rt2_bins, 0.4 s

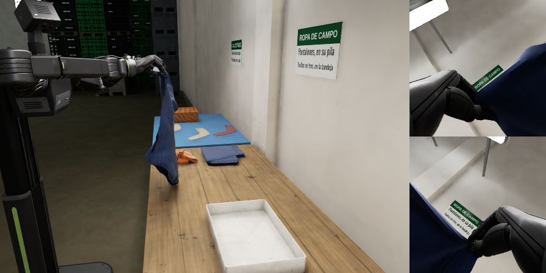R 570 -217 1402, 77 29 -57, 54 19 82, 0, tips 11 33 105, 19 41 105, 4 44 106, -11 38 103, -23 40 92. L 569 209 1401, 77 -28 -57, -54 19 -82, 0, tips 13 -30 105, 18 -42 105, 4 -42 106, -10 -39 102, -23 -40 91. Base. Camera 560 -1361 1470, 14 95 -28, 99 -15 -1

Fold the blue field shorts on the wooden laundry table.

0 128 128 128 128 128 128 255 128 128 128 128 128 128 128 128 128 128 128 128 128 128 128 128 128 128 128 128 128 255 128 128 128 128 128 128 128 128 128 128 128 128 128 128 128 42 127 128
